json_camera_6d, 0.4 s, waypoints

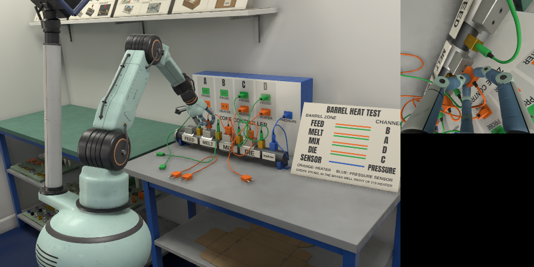R 29 -47 1829, 43 63 64, 50 -76 41, 15, tips 0 -2 143, 20 10 145, -20 10 145. Base. Camera 1443, -7 -95 -30
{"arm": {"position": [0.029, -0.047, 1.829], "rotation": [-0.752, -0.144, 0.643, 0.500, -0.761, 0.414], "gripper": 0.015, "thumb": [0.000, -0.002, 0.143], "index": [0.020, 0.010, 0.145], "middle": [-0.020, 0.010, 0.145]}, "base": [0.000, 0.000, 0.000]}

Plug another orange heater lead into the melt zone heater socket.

{"arm": {"position": [0.032, -0.029, 1.836], "rotation": [-0.752, -0.143, 0.643, 0.500, -0.760, 0.416], "gripper": 0.000, "thumb": [0.000, 0.005, 0.140], "index": [-0.016, -0.002, 0.121], "middle": [0.016, -0.001, 0.120]}, "base": [0.000, 0.000, 0.000]}
